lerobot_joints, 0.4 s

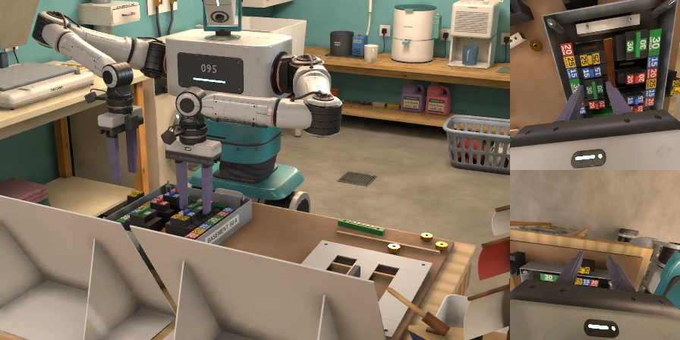R joints 117 39 -115 125 -76 73 -11, 353 -143 112, 0 0 -100, -100 0 0, 58. L joints 85 34 -85 110 -93 94 77, 409 110 85, 0 0 -100, 1 -100 0, 53. Torso joints 342. Base. Camera 1746 979 749, -83 -44 -34, -46 89 -1
{"right_j1.pos": 117.3, "right_j2.pos": 39.1, "right_j3.pos": -115.0, "right_j4.pos": 124.7, "right_j5.pos": -76.4, "right_j6.pos": 72.7, "right_j7.pos": -10.7, "right_grip.pos": 45, "left_j1.pos": 85.0, "left_j2.pos": 33.7, "left_j3.pos": -84.8, "left_j4.pos": 110.3, "left_j5.pos": -93.3, "left_j6.pos": 93.7, "left_j7.pos": 77.0, "left_grip.pos": 42, "t1.pos": 342.3, "forward.pos": 0.0, "left.pos": 0.0, "turn_left.pos": 0.0}

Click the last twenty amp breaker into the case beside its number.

{"right_j1.pos": 117.3, "right_j2.pos": 39.1, "right_j3.pos": -115.0, "right_j4.pos": 124.7, "right_j5.pos": -76.4, "right_j6.pos": 72.7, "right_j7.pos": -10.8, "right_grip.pos": 45, "left_j1.pos": 87.5, "left_j2.pos": 31.1, "left_j3.pos": -83.0, "left_j4.pos": 101.4, "left_j5.pos": -91.1, "left_j6.pos": 96.0, "left_j7.pos": 71.2, "left_grip.pos": 42, "t1.pos": 342.2, "forward.pos": 0.0, "left.pos": 0.0, "turn_left.pos": 0.0}
